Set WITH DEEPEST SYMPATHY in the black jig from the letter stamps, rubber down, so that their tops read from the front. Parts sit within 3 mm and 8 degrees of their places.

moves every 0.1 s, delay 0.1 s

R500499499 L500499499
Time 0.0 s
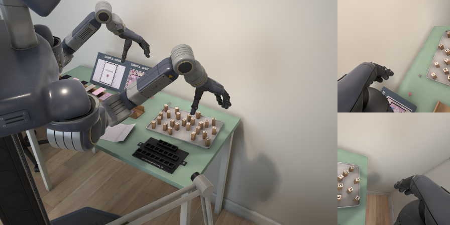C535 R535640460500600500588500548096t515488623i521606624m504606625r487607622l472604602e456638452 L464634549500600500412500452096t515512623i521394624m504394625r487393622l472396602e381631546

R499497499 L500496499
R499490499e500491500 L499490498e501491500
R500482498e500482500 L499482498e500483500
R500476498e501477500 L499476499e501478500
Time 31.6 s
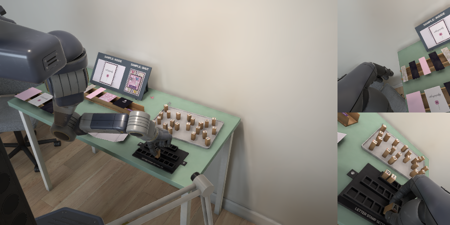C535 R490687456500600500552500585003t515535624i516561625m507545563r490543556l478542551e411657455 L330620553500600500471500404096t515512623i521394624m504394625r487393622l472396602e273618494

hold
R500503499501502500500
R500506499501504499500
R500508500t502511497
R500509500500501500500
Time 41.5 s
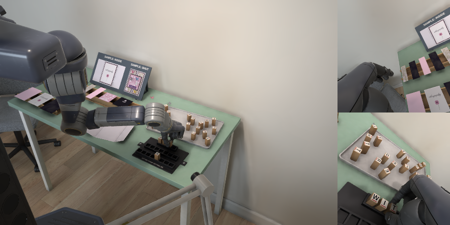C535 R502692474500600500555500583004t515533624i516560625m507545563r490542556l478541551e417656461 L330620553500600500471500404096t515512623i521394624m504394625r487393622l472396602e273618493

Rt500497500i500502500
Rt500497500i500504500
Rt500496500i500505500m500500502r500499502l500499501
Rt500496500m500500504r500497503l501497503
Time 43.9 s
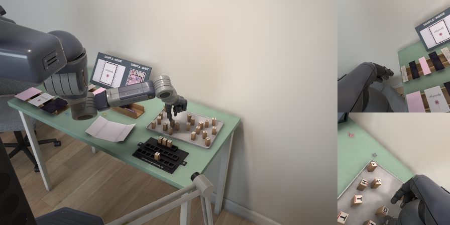C535 R505685510500600500546500589014t515526624i515567625m506544574r490540566l479539560e423648473 L330620553500600500471500404096t515512623i521394624m504394625r487393622l472396602e272618493

R500508498
R500515498500501500500
R501517498
R500515499
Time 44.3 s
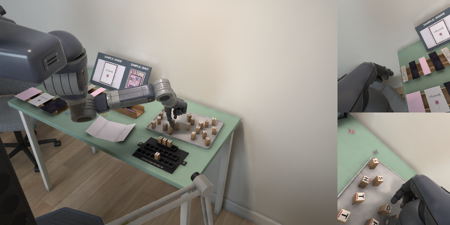C535 R505689509500600500547500588014t515526624i515567625m506544574r490540566l479539560e422650472 L330620553500600500471500404096t515512623i521394624m504394625r487393622l472396602e273618493

R500509499
hold
hold
Rt500504500i500496500
Rt500505500i500495500
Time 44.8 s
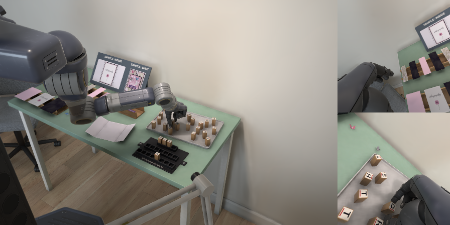C535 R505692509500600500547500588014t515527624i515567625m506544574r490540566l479539560e422651470 L330620553500600500471500404096t515512623i521394624m504394625r487393622l472396602e273618493

Rt500505500i500495500
Rt500504500i501494500
Rt500504500i501494500
Rt500504500i501494500
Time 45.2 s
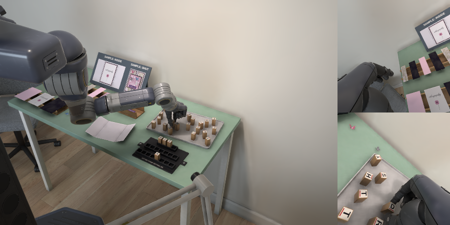C535 R505692509500600500547500588005t515532624i515561626m506544574r490540566l479539560e422651470 L330620553500600500471500404096t515512623i521394624m504394625r487393622l472396602e273618493

Rt500503499i500497499
Rt501507498i501493497m500500498r500500498l500500499
Rt501511496i502489495m500500497r500500497l501500497
hold
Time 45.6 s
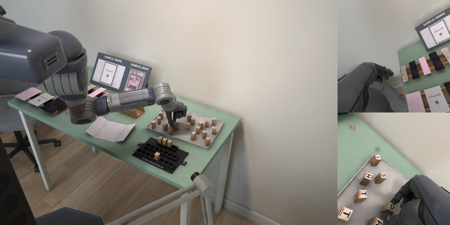C535 R505692509500600500547500588004t515533624i516559625m506544573r490540565l478539559e422651470 L330620553500600500471500404096t515512623i521394624m504394625r487393622l472396602e273618493

R500499499t501512496i502489496m500500497r500500497l501501497
R500493499m500500497r500500497l501501497
R500485499i501489497m500500497
R499477497m500500497r500500497l500500498
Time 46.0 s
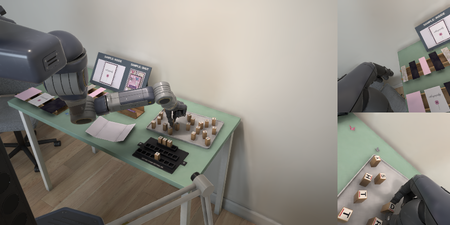C535 R505690509500600500547500588003t515533624i516559625m506544570r490540561l479540555e422651470 L330620553500600500471500404096t515512623i521394624m504394625r487393622l472396602e273618493

R495473492e499493508
R487477481500501500500m500500497r500501497l500500498
R479484470500502500500
R473492461500502501500m500500497l500501498e478511479
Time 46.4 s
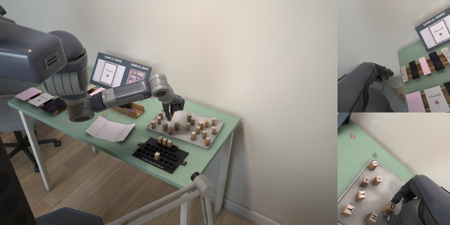C535 R501680504501600500548499588003t515534624i516559626m506544566r491541558l479540553e420649472 L330620553500600500471500404096t515512623i521394624m504394625r487393622l472396602e273618493

R470498457500502501500t502511497m500500497r499501498e474511474
R469502455500502501500e470508472
R470505456500502501500e468501477
R474511461500502501500m500501499r500502499l500501499e468494486
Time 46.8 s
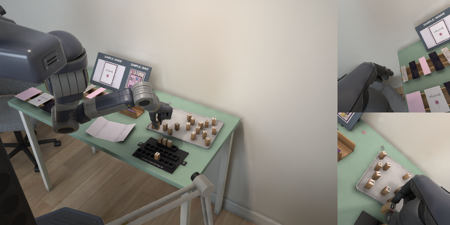C535 R489679485500600501551499586003t515533624i516559626m507544563r490542556l478541551e409654460 L330620553500600500471500404096t515512623i521394624m504394625r487393622l472396602e273618493

R479516469499502501500
R487518480
R495515491
R499509497500500500500
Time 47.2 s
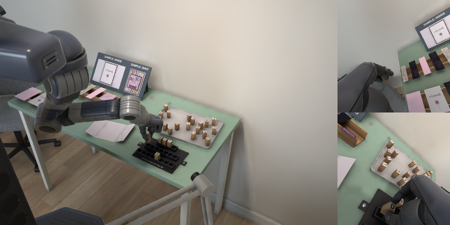C535 R481686474500600500553500585004t515533624i516559626m507545563r490543556l478542550e397650457 L330620553500600500471500404096t515512623i521394624m504394625r487393622l472396602e273618493

hold
hold
hold
R501503499
R502506499
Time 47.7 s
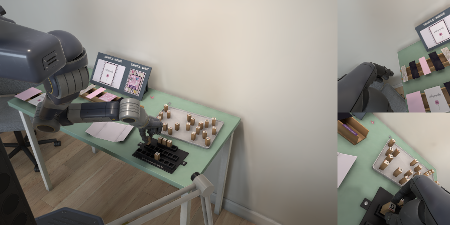C535 R481687474500600500553500585004t515533624i516559626m507545563r490543556l478542550e396649457 L330620553500600500471500404096t515512623i521394624m504394625r487393622l472396602e273618493

R501508499
R501508499500501500500
R500508500
R500507499
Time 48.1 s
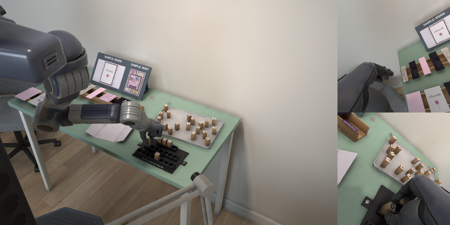C535 R481691474500600500553500585004t515533624i516559626m507545563r490543556l478542550e396649457 L330620553500600500471500404096t515512623i521394624m504394625r487393622l472396602e273618493

hold
hold
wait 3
R501501499
hold
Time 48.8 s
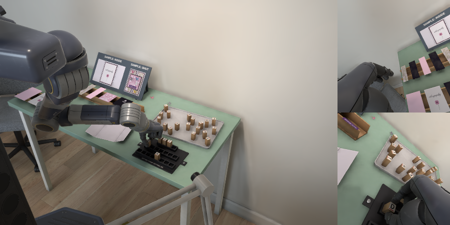C535 R481692474500600500553500585004t515533624i516559626m507545563r490543556l478542550e395649457 L330620553500600500471500404096t515512623i521394624m504394625r487393622l472396602e273618493

hold
hold
Rt500506498i501494498
Rt500501500i500499500
R501500499t500498500i500502500
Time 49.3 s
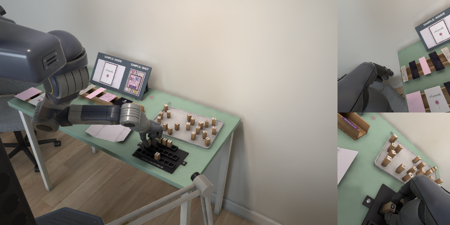C535 R481692474500600500553500585004t515533624i516559626m507545563r490543556l478542550e395649457 L330620553500600500471500404096t515512623i521394624m504394625r487393622l472396602e273618493

Rt500497500i499503500
Rt500496500i499504500
Rt500494500i499506500m500500502r500499502l500499501
Rt500497500i500505500m500497504r500496504l501498505
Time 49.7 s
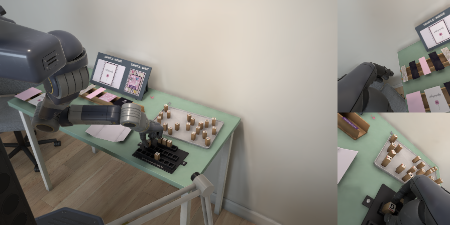C535 R482692474500600500553500585009t515530624i515562626m507545563r490543556l478542550e396649457 L330620553500600500471500404096t515512623i521394624m504394625r487393622l472396602e273618493

Rt500498500m500500505r500499505l500499504
Rm500498505r500499503l501498504
Rm500500507r500501505l500499504
R500496499l501499504
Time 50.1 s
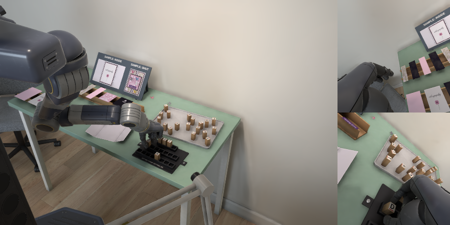C535 R482692474500600500553500585014t515526624i515567626m507544568r490541560l478540555e396649457 L330620553500600500471500404096t515512623i521394624m504394625r487393622l472396602e273618493

R500490499m499501504
R501482501500501500500r500500502
R502476503500502500500m500500501l500500501
R503478509500506500500m500500501r500499501
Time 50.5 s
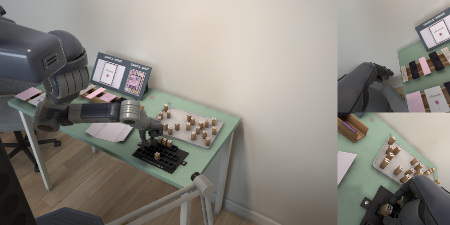C535 R482688474500600500554500584014t515526624i515567626m506543573r490541564l479539559e396649457 L330620553500600500471500404096t515512623i521394624m504394625r487393622l472396602e273618493

R505486518500512501500r500499501
R506493525500517500500
R507497528500519500500
R506499529501519500500
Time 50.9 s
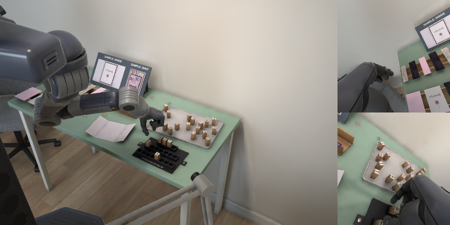C535 R483681482500600500567501574014t515526624i515567626m506543574r490540566l479539559e394645461 L330620553500600500471500404096t515512623i521394624m504394625r487393622l472396602e273618493

R507500529500519499500
R507500529500519499500
R507500529500519500500
R507501529500519500500
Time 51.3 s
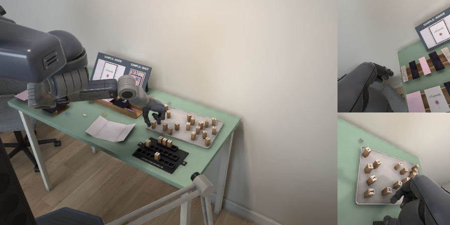C535 R486681495500600500585500552014t515526624i515567626m506543574r490540566l479539559e389633470 L330620553500600500471500404096t515512623i521394624m504394625r487393622l472396602e273618493

R507502529500519499500
R507503527500519499500
R507504526500518500500
R506506521500514500500
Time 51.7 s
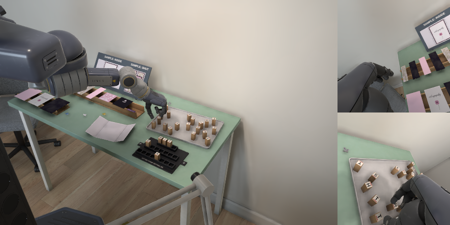C535 R488682508500600500597500526014t515526624i515567626m506543574r490540566l479539559e390620480 L330620553500600500471500404096t515512623i521394624m504394625r487393622l472396602e273618493

R504508512500509499500
R502507504500505499500
R501503500
hold
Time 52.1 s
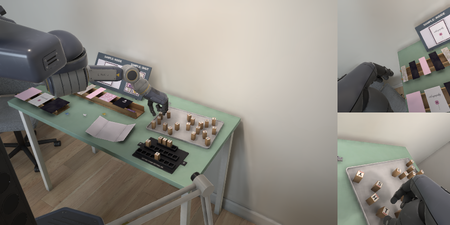C535 R490685515501600500599499511014t515526624i515567626m506543574r490540566l479539559e392619482 L330620553500600500471500404096t515512623i521394624m504394625r487393622l472396602e273618493

hold
R500508499e501500501
R499515499
R500517499
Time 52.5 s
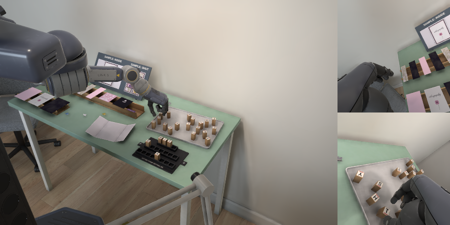C535 R490686515501600500599499511014t515526624i515567626m506543574r490540566l479539559e393619482 L330620553500600500471500404096t515512623i521394624m504394625r487393622l472396602e273618493

R500515499
hold
R500502499
hold
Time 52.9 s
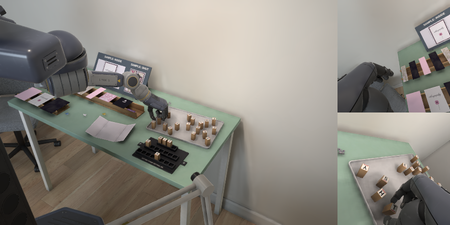C535 R490692515501600500599499511014t515526624i515567626m506543574r490540566l479539559e394622482 L330620553500600500471500404096t515512623i521394624m504394625r487393622l472396602e273618493

hold
Rt500505500i500494500
hold
Rt500505500i500494500
Rt500504500i501493500
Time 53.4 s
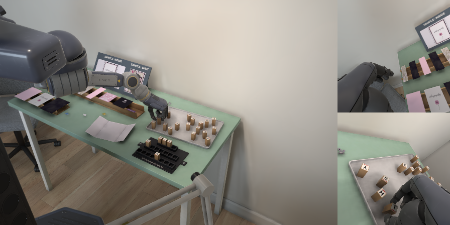C535 R490692515501600500599499511008t515530624i515563626m506543574r490540566l479539559e393622481 L330620553500600500471500404096t515512623i521394624m504394625r487393622l472396602e273618493

Rt500504500i501494500
Rt500502500i500497499
Rt500504499i500494498
Rt501508497i501491496m500500497r500500498l500501498
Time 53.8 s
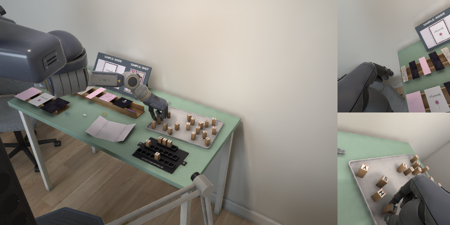C535 R490692515501600500599499511005t515531625i516559626m506544574r490540566l479539559e393622481 L330620553500600500471500404096t515512623i521394624m504394625r487393622l472396602e273618493

Rt501512496i502488496r500500497l501500497
Rm500500497l501501497
R501496498t501512496m500500497r500500497l501501497
R501490498m500500497r500500497
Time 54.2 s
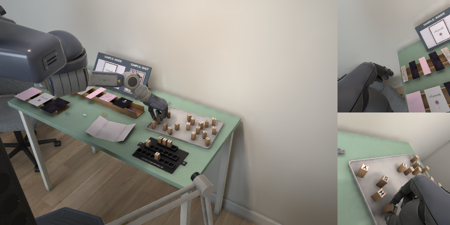C535 R490692515501600500599499511004t515532624i516558625m506544571r490540563l479540556e393622481 L330620553500600500471500404096t515512623i521394624m504394625r487393622l472396602e273618493

R501483493500498501500m500500497l500500498
R501476484500494501500t501511497i502488496m500500497r500500497l500500498
R502476473500489500500
R503482463500485500500m500500497r500501497l500501498
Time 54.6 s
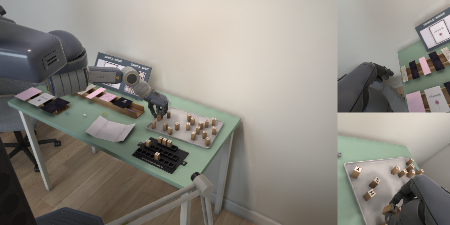C535 R490684510500600500599500517004t515532624i516558626m506544567r490540560l479540554e392619482 L330620553500600500471500404096t515512623i521394624m504394625r487393622l472396602e273618493

R503488457500483500500
R503493456500482500500t501512497i502489496m500500497l500501498
R504497457500481501500r499501499
R504499457501481501500
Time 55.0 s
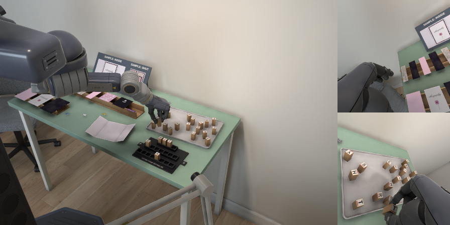C535 R491679492500600500591500541004t515532624i516558625m506544564r490541557l479541552e391625478 L330620553500600500471500404096t515512623i521394624m504394625r487393622l472396602e273618493

R504499457501482500500m500501498
R503499457500482500500m500501499r500501499
R503500457500481500500
R503500457501481500500
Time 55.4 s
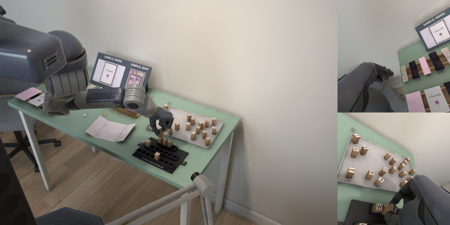C535 R493679474500600500576500565004t515532624i516558625m506545563r490542556l478542551e401642471 L330620553500600500471500404096t515512623i521394624m504394625r487393622l472396602e273618494

R503500459501483501500e539529480
R503501461500484501500
R502505468500487501500
R501510479500491500500
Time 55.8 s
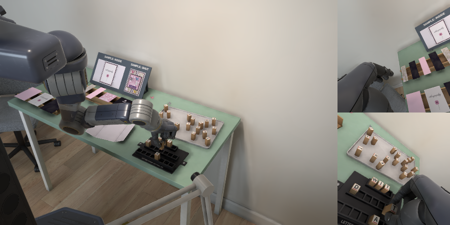C535 R495679457500600500558500582004t515532624i516558625m506545563r490542556l478542551e417655461 L330620553500600500471500404096t515512623i521394624m504394625r487393622l472396602e273618493

R500514489500495500500
R500515496
R500512499
hold
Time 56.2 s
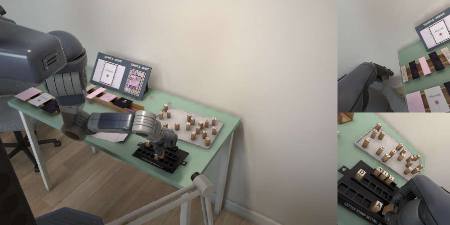C535 R495685453500600500552500585004t515532624i516558625m506545563r490542556l478542551e420658457 L330620553500600500471500404096t515512623i521394624m504394625r487393622l472396602e273618494

hold
hold
R501502500500503500500
R502504501500505500500
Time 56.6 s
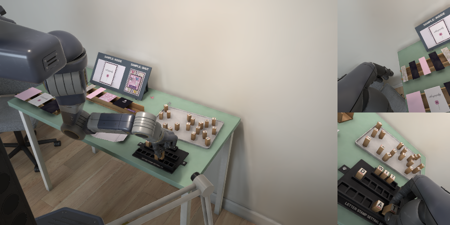C535 R495686453500600500553500585004t515532624i516558625m506545563r490542556l478542551e419658458 L330620553500600500471500404096t515512623i521394624m504394625r487393622l472396602e273618494

R501506500
R500507499
R500508499
R500509499
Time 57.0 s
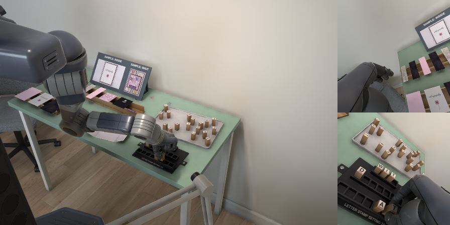C535 R495689453500600500556500583004t515532624i516558625m506545563r490542556l478542551e418656460 L330620553500600500471500404096t515512623i521394624m504394625r487393622l472396602e273618494

R501508499
R501506500t502512496r500501499
R500503499
R500501499
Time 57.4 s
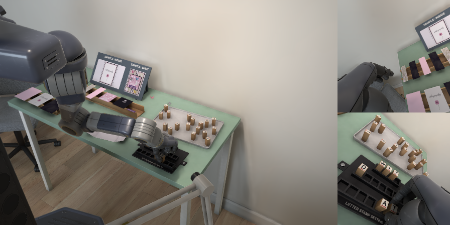C535 R495692453500600500556500583004t515533624i516558626m506545563r490543556l478542551e417656461 L330620553500600500471500404096t515512623i521394624m504394625r487393622l472396602e273618494

hold
hold
Rt501508498i501491498
Rt500503499i500497499
Rt500499500i500501500
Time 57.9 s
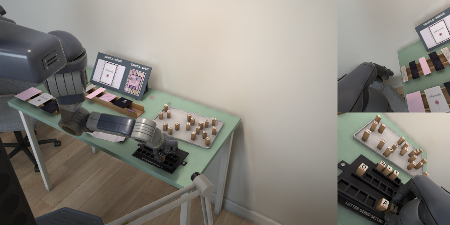C535 R495692453500600500556500583004t515533624i516559626m506545563r490543556l478542551e417656461 L330620553500600500471500404096t515512623i521394624m504394625r487393622l472396602e273618494

Rt500498500i500502500
Rt500497500i500503500
Rt500496500i499504500
Rt500495500i499507499m500498503r500498504l500500503
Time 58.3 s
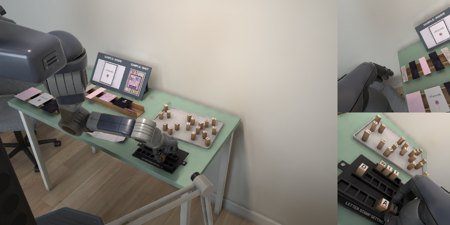C535 R495692453500600500556500583008t515530624i516561626m506545563r490543556l478542551e417656461 L330620553500600500471500404096t515512623i521394624m504394625r487393622l472396602e273618494

Rt500497500m500499503l500499503
Ri500503500m500499507r500498507l501498506
Rl500499504
R500498499r500500504l500500503
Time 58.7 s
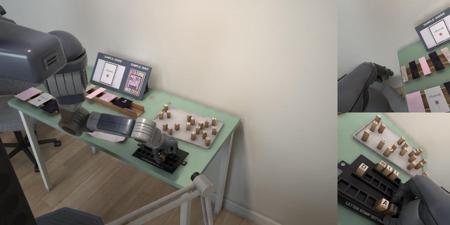C535 R495692453500600500556500583014t515526624i515568625m506544566r490541560l478540554e417656461 L330620553500600500471500404096t515512623i521394624m504394625r487393622l472396602e273618494

R500493499m500500502r500500502l500500502
R500487499m500500502r500500502
R501480501501502500500m500500502r500500502
R503476505501506500500m500500502l500500501
